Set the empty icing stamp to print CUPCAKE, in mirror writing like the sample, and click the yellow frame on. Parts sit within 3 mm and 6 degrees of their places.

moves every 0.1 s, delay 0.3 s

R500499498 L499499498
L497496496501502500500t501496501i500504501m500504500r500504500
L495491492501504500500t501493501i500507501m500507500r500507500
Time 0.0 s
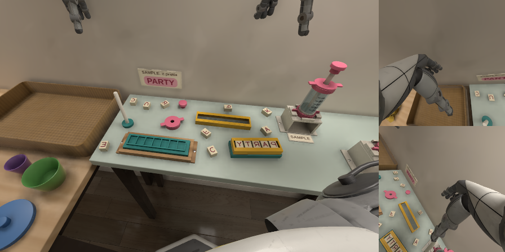C548 R548529351500600500465500594104t509490633i525612635m507613635r489613631e629500284 L429535375500600500535500406104t509510633i525388635m506387635r489387631e383520289

R499499498 L494484486501507501500t502491500i500510500m500510500r500510500
L495476481501510501500t502490500i500510500m500511500r500510500
L497475480501510500500t502490500i500510500m500511500r500511500
L501480484500509499500t502490500i500510500m500511500r500511500
L502484488499507499500t502490500i500510500m500510500r500511500
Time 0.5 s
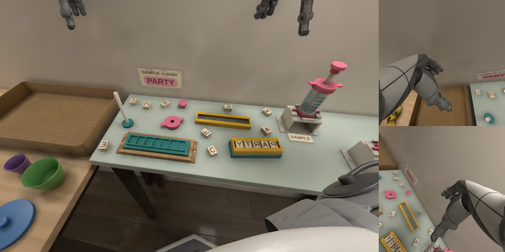C548 R548529351500600500465500594104t509490633i525612635m507613635r489613631e629501284 L428531371499600501528501404088t510501634i525398636m506396635r489396631e380519286

L503485489498506500500t502490500i500510500m500511500r500511500
L502489491498504500500t502490500i500510500m500511500r500510500
Lt500496500i500502500m500501500r500505500
Lt501480497i499511498m500506499r500504500
L499499498t500501500i500503500m500503500
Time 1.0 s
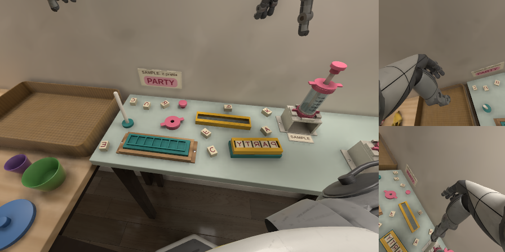C548 R548529351500600500465500594104t509490633i525612635m507613635r489613631e629501284 L428521364499600500514500401056t513486634i525414636m506414635r489413631e378515282

Lt500501500
Lt499506501
hold
L499498497
hold
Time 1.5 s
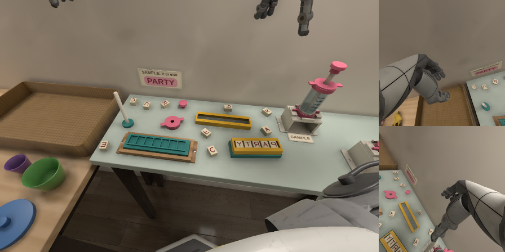C548 R548529351500600500465500594104t509490633i525612635m507613635r489613631e629500284 L429520364500600500513500401043t514479634i525420636m506420635r489419631e378514282

hold
hold
B499499499
B495495496
B488486491
B480477485
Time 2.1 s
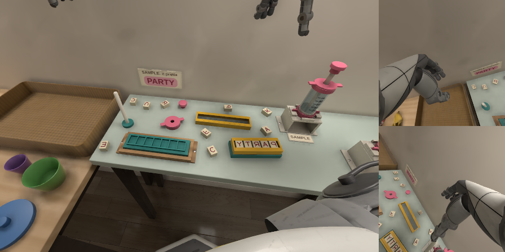C548 R548529351500600500465500594104t509490633i525612635m507613635r489613631e629501284 L428520363500600500513500401043t514479634i525420636m506420635r489419631e378514282

B473468479
B466462474
B461456471
B457453468
B456451467
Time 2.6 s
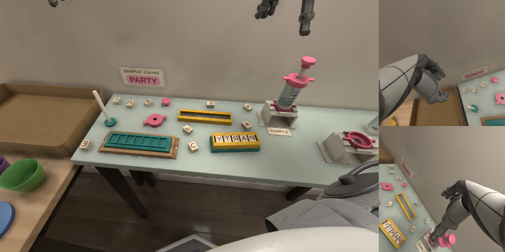C548 R548528351500600500465500594104t509490633i525612635m507613635r489613631e627501286 L429520363500600500513500401043t514479634i525420636m506420635r489419631e375514281

B456452467
B458454469
B462458471
B467463474
B474470479
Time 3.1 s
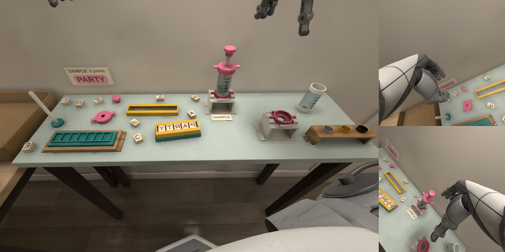C548 R548529351500600500465500594104t509490633i525612635m507613635r489613631e629501284 L429520363500600500513500401043t514479634i525420636m506420635r489419631e378514282

B481478485
B489487492
hold
hold
hold
